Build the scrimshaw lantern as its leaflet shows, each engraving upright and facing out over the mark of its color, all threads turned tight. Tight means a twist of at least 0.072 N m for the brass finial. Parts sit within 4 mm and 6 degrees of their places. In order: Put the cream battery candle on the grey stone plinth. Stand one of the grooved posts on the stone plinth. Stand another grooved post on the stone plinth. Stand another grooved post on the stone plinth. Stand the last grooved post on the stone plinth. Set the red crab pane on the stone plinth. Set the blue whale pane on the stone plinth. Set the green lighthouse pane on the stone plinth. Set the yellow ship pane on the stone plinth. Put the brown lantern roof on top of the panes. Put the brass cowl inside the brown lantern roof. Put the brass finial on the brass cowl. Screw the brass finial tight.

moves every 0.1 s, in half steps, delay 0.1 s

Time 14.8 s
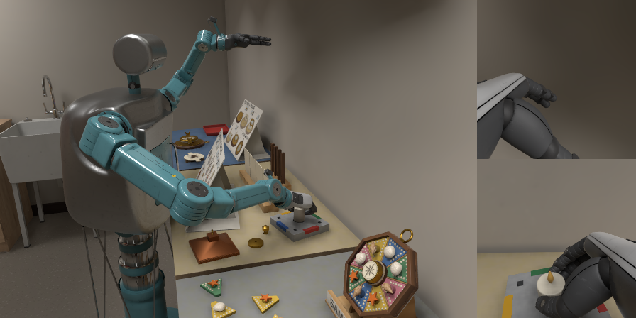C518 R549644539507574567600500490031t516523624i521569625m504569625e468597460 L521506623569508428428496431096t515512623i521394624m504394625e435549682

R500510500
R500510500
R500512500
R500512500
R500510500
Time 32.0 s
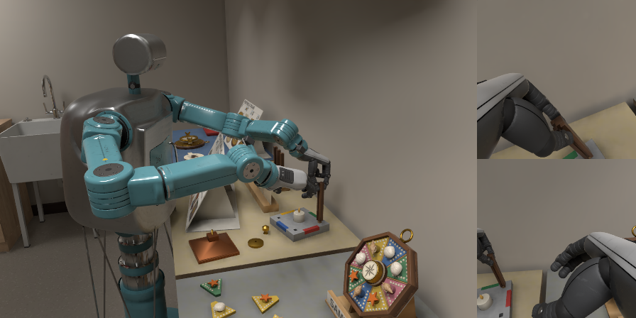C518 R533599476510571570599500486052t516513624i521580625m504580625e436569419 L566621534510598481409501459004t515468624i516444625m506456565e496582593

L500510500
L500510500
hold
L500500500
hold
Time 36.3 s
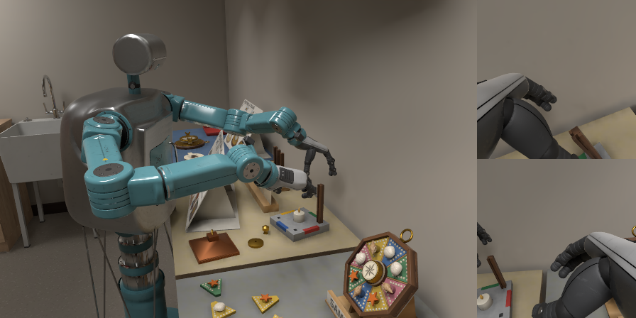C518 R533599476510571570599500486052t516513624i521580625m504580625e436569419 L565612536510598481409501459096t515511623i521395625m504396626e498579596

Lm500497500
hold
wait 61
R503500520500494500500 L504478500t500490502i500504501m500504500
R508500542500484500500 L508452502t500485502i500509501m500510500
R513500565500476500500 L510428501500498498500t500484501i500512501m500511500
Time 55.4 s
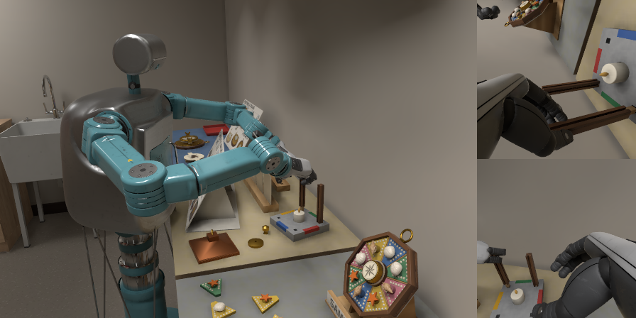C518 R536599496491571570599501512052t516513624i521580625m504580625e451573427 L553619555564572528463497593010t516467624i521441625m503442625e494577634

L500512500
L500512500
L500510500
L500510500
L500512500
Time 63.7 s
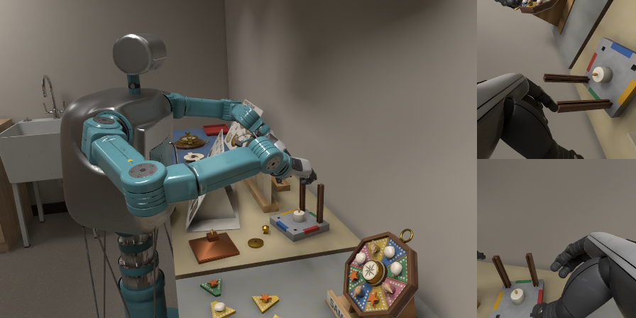C518 R536599496491571570599501512052t516513624i521580625m504580625e451573427 L540612569544585529447498585046t515497625i515415626m506457575e490575644

L478480613474460531500t500488500i500511500
L484484611473460529500t500490500i500505500
L489488607471458525500t500490500i500506500
L495492604471458523500t500501500i500505499
L501496602469456520500t501493499i501513498m500500498
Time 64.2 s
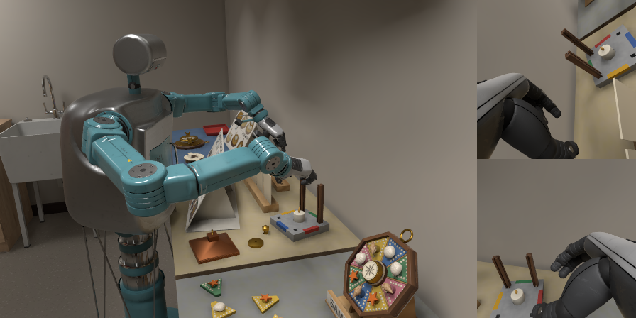C518 R536599496491571570599501512052t516513624i521580625m504580625e451573427 L534609601508599513418499557024t515481625i515428626m506457574e470569668

L507498598469456516500t500497500i500501500m500499500
L511502594471456513500t500494499i500504499
L515506591471454511500t499499500i499495500
L517508591470454507500
L516510589470454503500
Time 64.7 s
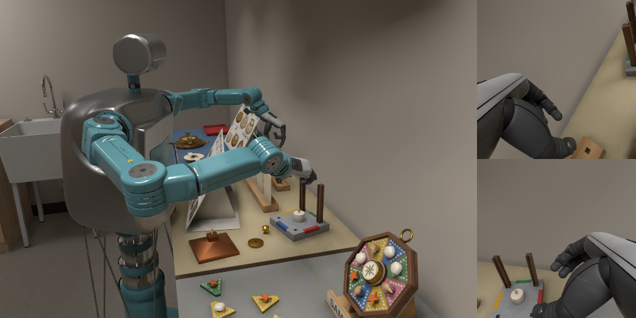C518 R536599496491571570599501512052t516513624i521580625m504580625e451573427 L537609623497599488403499522019t515477624i515431625m506456574e457567676

L514508585470456502500t500501500
L512508579472460499500
L511506562480468497500
L508506542486478499500
L503502522494488498500
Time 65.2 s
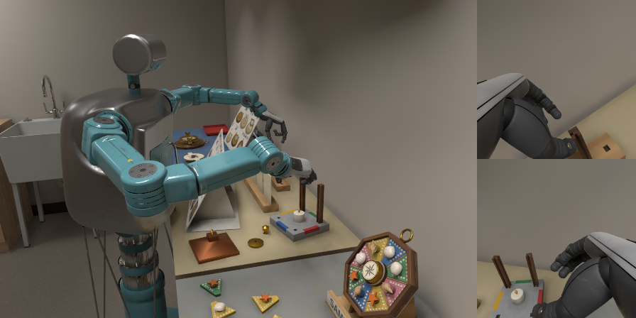C518 R536599496491571570599501512052t516513624i521580625m504580625e451573427 L541611642505593463401500486021t515478624i515429625m506456574e445563681

hold
L500500500500500500500
hold
hold
L500516492
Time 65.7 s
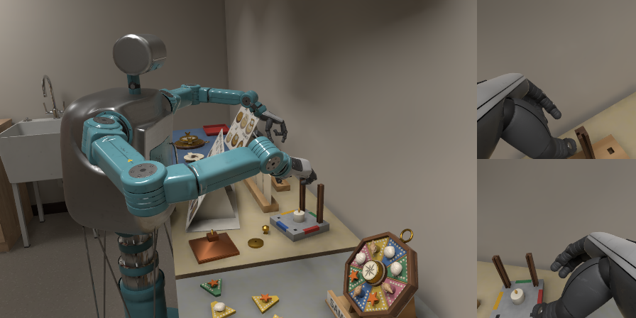C518 R536599496491571570599501512052t516513624i521580625m504580625e451573427 L541611643506593463401500484021t515478624i515429625m506456574e445563681

L501530486
L503542484
L503544484500498500500
L503542484
L501536484
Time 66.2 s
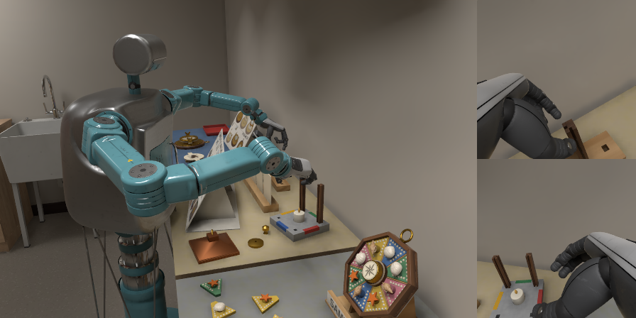C518 R536599496491571570599501512052t516513624i521580625m504580625e451573427 L541620640506593463401500483021t515478624i515429625m506456574e447565680

L502520492
hold
L500500500
hold
Lt500498500i500501500
Lt500495500i500503500
hold
Lt500496500i500503500
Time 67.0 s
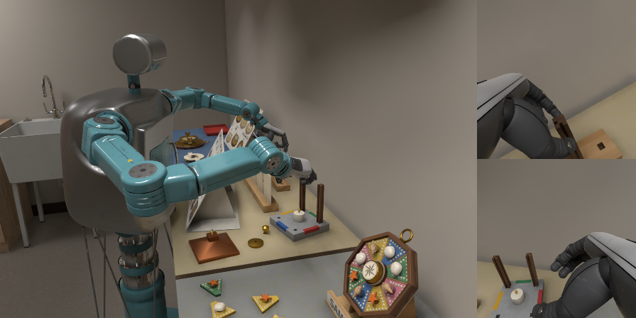C518 R536599496491571570599501512052t516513624i521580625m504580625e451573427 L542624638506593463401500483017t515475624i515430625m506456574e448566680

Lt500497500i500503500
Lt500497500i500503500
Lt500497500i500503500
Lt500496500i500503500
Li500503500
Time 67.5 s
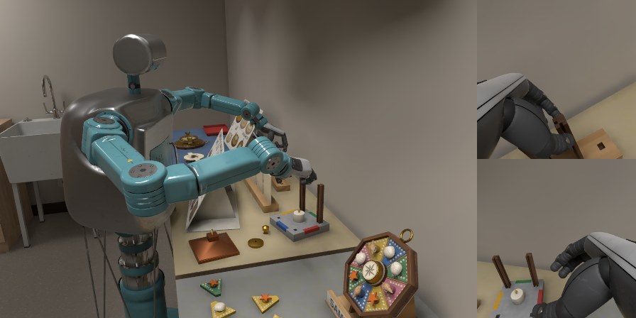C518 R536599496491571570599501512052t516513624i521580625m504580625e451573427 L542624638507593463401500483010t515470624i515434625m506456574e448566680

Lt500497500i500503500
Lt500497500i500503500
Lt500497500i500503500
Lt500496500i500504500
Lt500497499i500503499
Lt501489496i502511496m500500497
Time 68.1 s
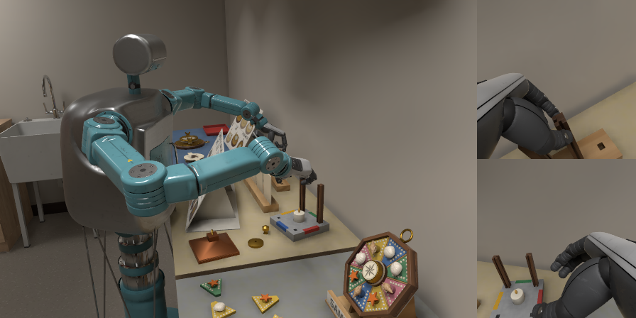C518 R536599496491571570599501512052t516513624i521580625m504580625e451573427 L542624638507593463401500483004t515466624i516438625m506456574e448566680

L500502500t502481492i503519492
Lt502478492i503520492m500500497
Lt502479492m500500497
Lm500500497
Lm500500497
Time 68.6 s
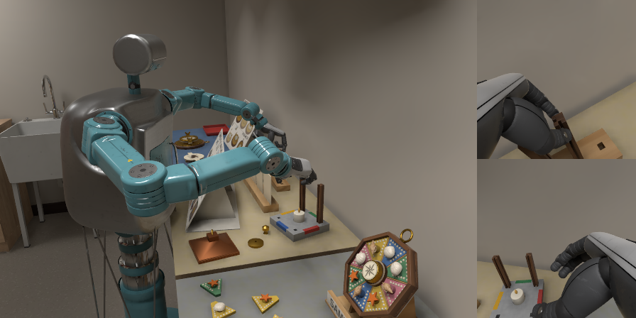C518 R536599496491571570599501512052t516513624i521580625m504580625e451573427 L542624638507593463401500483002t515464624i516440624m506456571e448566680

Lm500500497
Lt504480492
hold
hold
hold
Lt502480492
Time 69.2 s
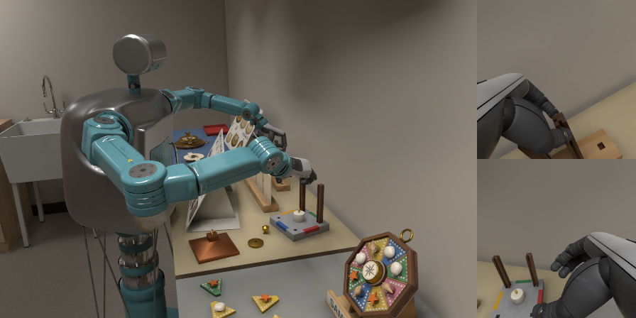C518 R536599496491571570599501512052t516513624i521580625m504580625e451573427 L542624638507593463401500483002t516464624i516440624m506456567e448566680

Li504520492
hold
hold
hold
hold
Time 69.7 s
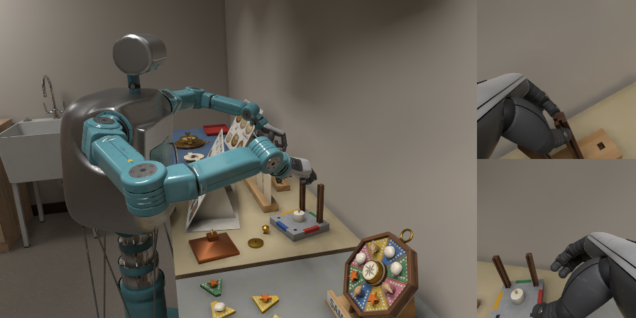C518 R536599496491571570599501512052t516513624i521580625m504580625e451573427 L542624638506593463401500483002t516464624i518439625m506456567e448566680

L500486500
L502470500
L502456496500504500500
L505446488500508500500
L512430469500518500500
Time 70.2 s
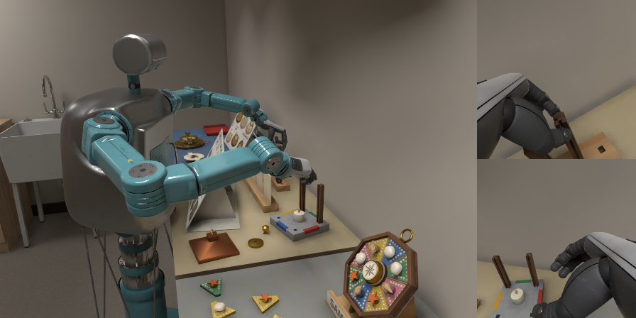C518 R536599496491571570599501512052t516513624i521580625m504580625e451573427 L542617637506593463401500485002t515464623i518439625m506456567e448565680

L517418447500530500500e541496486
L516422423500538500500
L513434405500542500500
L505454392500540500500
L496470384500538500500
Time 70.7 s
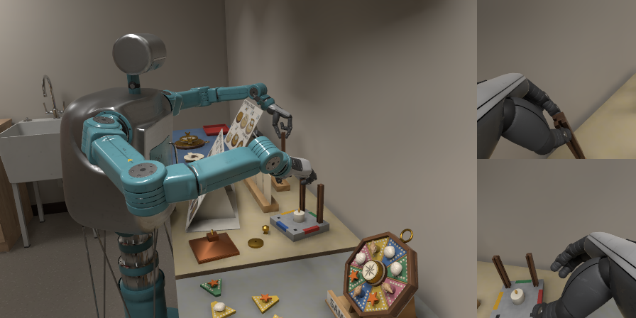C518 R536599496491571570599501512052t516513624i521580625m504580625e451573427 L545598619494593463401500516002t515464623i518439625m506456567e462566674

L490486380498536500500
L488494380498534500500
L486500381500532500500e560508451
L484502379500532500500e559502447
L484502379500532500500
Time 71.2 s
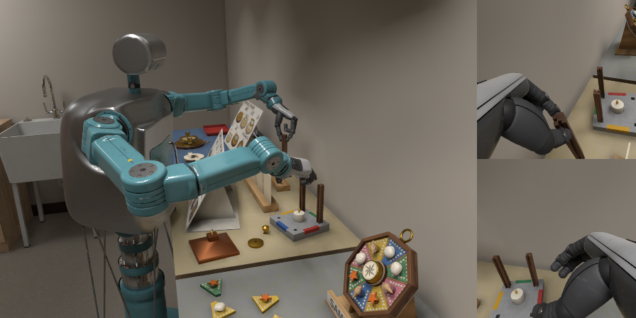C518 R536599496491571570599501512052t516513624i521580625m504580625e451573427 L542595590484593466410500543002t515464623i518439625m506456567e475568664

L486504381500532500500
L488508380498532500500
L490512380498532500500
L496524382500534500500
L504536386500534498500
